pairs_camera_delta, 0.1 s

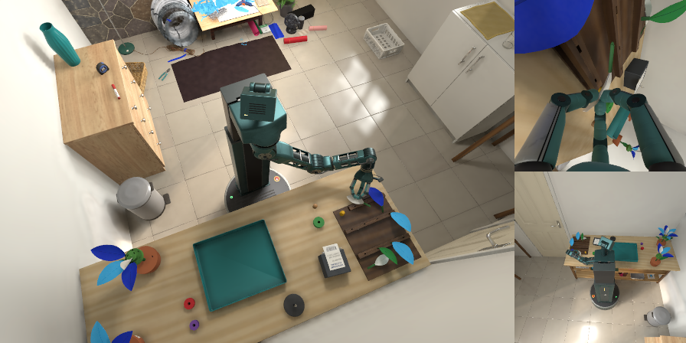R 537 136 1474, -24 94 23, -52 7 -85, 2, tips 0 -11 151, 7 4 150, -7 4 150. Base. Camera 1478, -1 -40 -92

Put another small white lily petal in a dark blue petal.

position x=-1 y=+11 z=-11 grip=-2 thumb thumb_x=+0 thumb_y=+7 thumb_z=-4 index index_x=-6 index_y=-4 index_z=-4 middle middle_x=+7 middle_y=-4 middle_z=-4 | base forward=+0 left=+0 turn_left=+0.0
